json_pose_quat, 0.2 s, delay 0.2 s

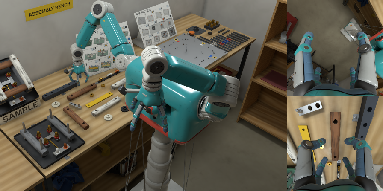R 105 -616 111, 0 0 -100, -70 -72 1, 65, tips 0 -39 123, 39 0 123, 0 39 123, -39 0 123. L 433 236 576, 1 0 -100, 0 -100 0, 126, tips 0 73 123, 73 0 123, 0 -73 123, -73 0 123. Base. Camera 1003 703 1240, -59 -52 -62, -69 72 6
{"right": {"position": [0.105, -0.616, 0.111], "rotation": [0.002, 0.926, -0.376, -0.002], "gripper": 0.065, "thumb": [0.000, -0.039, 0.123], "index": [0.039, 0.000, 0.123], "middle": [0.000, 0.039, 0.123], "ring": [-0.039, 0.000, 0.123]}, "left": {"position": [0.433, 0.236, 0.576], "rotation": [0.001, 1.000, 0.000, 0.003], "gripper": 0.126, "thumb": [0.000, 0.073, 0.123], "index": [0.073, 0.000, 0.123], "middle": [0.000, -0.073, 0.123], "ring": [-0.073, 0.000, 0.123]}, "base": [0.000, 0.000, 0.000]}

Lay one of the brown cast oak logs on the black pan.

{"right": {"position": [0.104, -0.616, 0.106], "rotation": [0.002, 0.925, -0.380, -0.002], "gripper": 0.066, "index": [0.040, 0.000, 0.123], "ring": [-0.040, 0.000, 0.123]}, "left": {"rotation": [0.001, 1.000, 0.000, 0.002]}}
